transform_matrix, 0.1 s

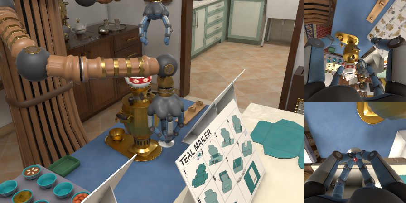R 791 -109 894, 1 0 -100, 72 70 1, 10, tips 0 -14 178, 15 0 178, 0 15 179, -15 0 178. L 502 270 1140, 18 -33 -93, 32 91 -27, 130, tips 0 75 179, 74 0 179, 0 -74 179, -74 0 179. Base. Camera 1265 -900 1504, -50 74 -45, 83 55 -2
right matrix: -0.697 0.717 0.012 0.791 0.717 0.697 -0.002 -0.109 -0.010 0.008 -1.000 0.894; gripper: 0.010; thumb: 0.000 -0.014 0.178; index: 0.015 0.000 0.178; middle: 0.000 0.015 0.179; ring: -0.015 0.000 0.178
left matrix: -0.931 0.319 0.178 0.502 0.248 0.910 -0.333 0.270 -0.268 -0.266 -0.926 1.140; gripper: 0.130; thumb: 0.000 0.075 0.179; index: 0.074 0.000 0.179; middle: 0.000 -0.074 0.179; ring: -0.074 0.000 0.179
base: 0.000 0.000 0.000

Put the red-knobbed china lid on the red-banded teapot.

right matrix: -0.697 0.717 -0.002 0.773 0.717 0.697 0.000 -0.102 0.001 -0.001 -1.000 0.943; gripper: 0.000; thumb: 0.000 -0.002 0.172; index: 0.001 0.000 0.170; middle: 0.001 -0.003 0.168; ring: 0.001 0.001 0.169
left matrix: -0.931 0.319 0.178 0.502 0.249 0.910 -0.331 0.269 -0.267 -0.264 -0.927 1.140; index: 0.075 0.000 0.178
